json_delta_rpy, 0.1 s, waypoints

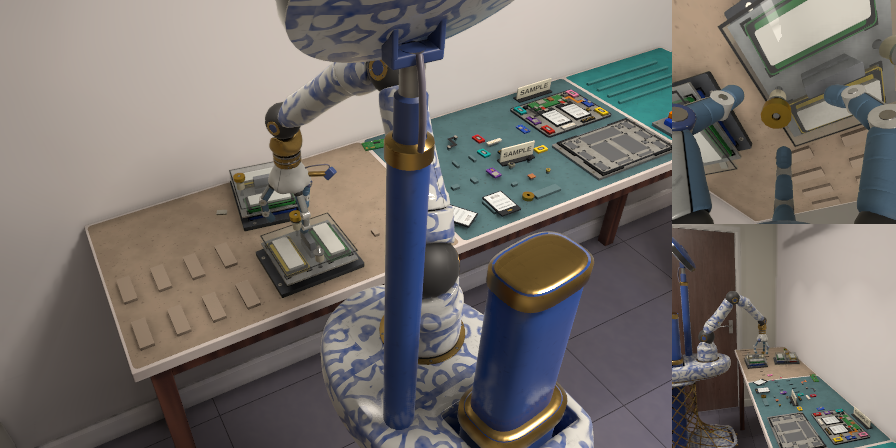R 490 20 99, 0 0 -100, -44 90 0, 84, tips 0 -50 147, 43 25 147, -43 25 147. Base. Camera -546 564 1046, 65 -41 -64, -56 -83 -4

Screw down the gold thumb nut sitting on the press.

{"arm": {"position": {"x": -5.4, "y": 10.2, "z": -0.5}, "rotation": {"roll": 0.0, "pitch": 0.1, "yaw": -0.2}, "thumb": {"thumb_x": 0.0, "thumb_y": 0.1, "thumb_z": 0.3}, "index": {"index_x": 0.4, "index_y": 0.1, "index_z": 0.0}, "middle": {"middle_x": -0.4, "middle_y": 0.1, "middle_z": 0.0}}, "base": {"forward": -0.3, "left": -0.7, "turn_left": 0.0}}
